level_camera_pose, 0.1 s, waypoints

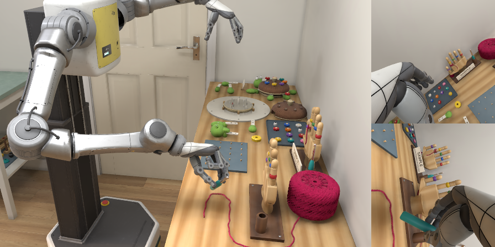R 94 603 874, 47 77 -44, 84 -23 49, 12, tips 16 35 134, 26 63 135, 7 63 135, -11 47 60. L 141 292 1376, 0 100 0, -98 0 22, 104, tips 9 10 133, 25 -112 135, 6 -113 135, -11 -113 131. Base. Camera 731, 0 43 90, 100 0 0
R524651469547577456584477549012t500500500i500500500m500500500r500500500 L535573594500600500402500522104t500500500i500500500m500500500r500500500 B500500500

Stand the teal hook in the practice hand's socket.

R529648463559563450576478562000t502520493i498489496m499490495
